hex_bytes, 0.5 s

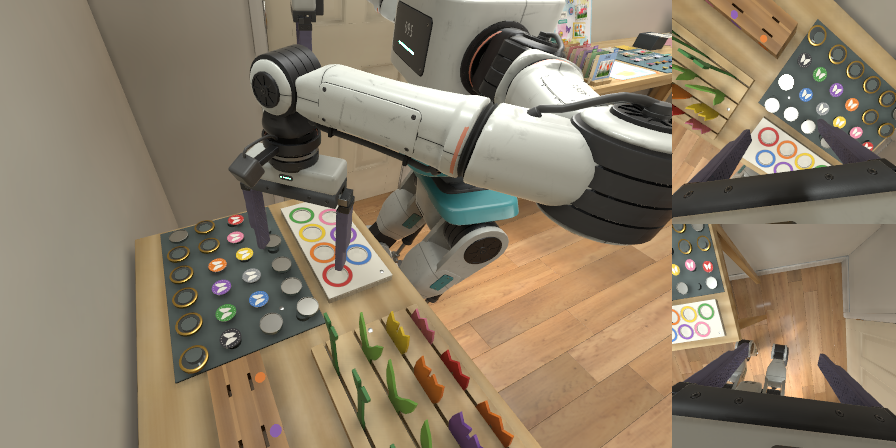R -70 255 836, 0 100 0, -14 0 99, 128. L -48 376 359, 1 100 0, -94 0 33, 122. Base. Camera 1285, 1 67 75, 100 -2 0

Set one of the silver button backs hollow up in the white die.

800800800800800800000B858CEAA37F47FE813A3B800800800
